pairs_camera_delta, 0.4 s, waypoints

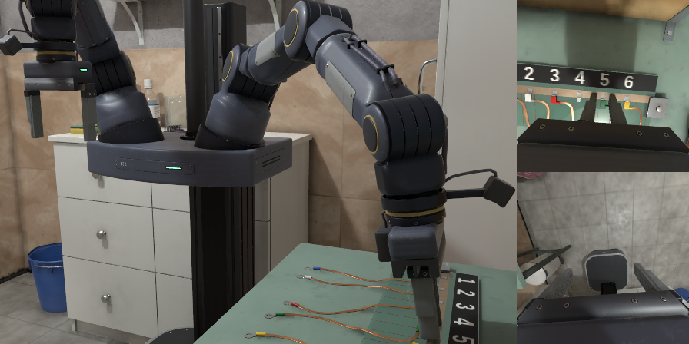R -340 -69 862, 0 98 19, -92 -7 39, 110. L 196 171 566, 17 98 11, -40 17 -90, 21. Camera 295, -1 -98 -19

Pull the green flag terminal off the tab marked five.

R: position x=+0 y=+0 z=+0 rotation rx=-0.1 ry=+0.0 rz=+0.0 | L: position x=+0 y=-1 z=-1 rotation rx=+0.3 ry=-0.4 rz=-0.1 grip=-21
